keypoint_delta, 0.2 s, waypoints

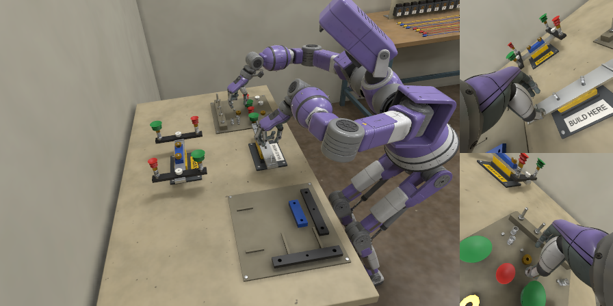R -33 769 1411, 0 100 0, -95 0 -31, 35, tips 15 10 125, 15 76 125, 6 44 74, -10 40 66. L 84 705 989, -1 100 0, 99 1 14, 37, tips 16 -22 124, 23 -75 125, 6 -75 124, -10 -40 66. Base. Camera 825, -6 60 80, 100 9 0

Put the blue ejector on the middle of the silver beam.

R500516500490500497510500504t500510500i500495500m500500501r500500500 L512504452507500497494500496t500505501i500498501m500498501r500500501 B500500500
